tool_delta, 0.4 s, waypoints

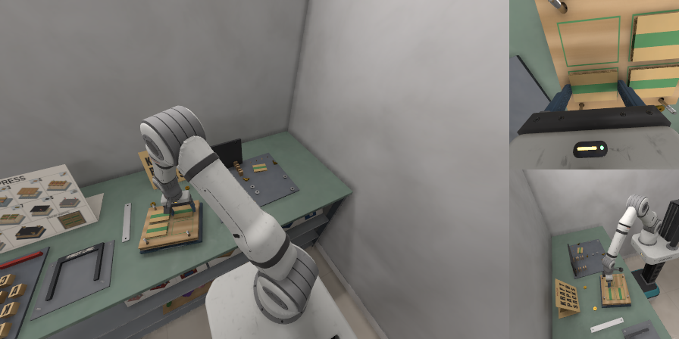R -340 715 427, 1 100 0, -98 1 -20, 87. Base. Camera 1644, 0 71 70, 100 0 0

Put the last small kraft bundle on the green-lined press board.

R500500494500500499511 B500500500
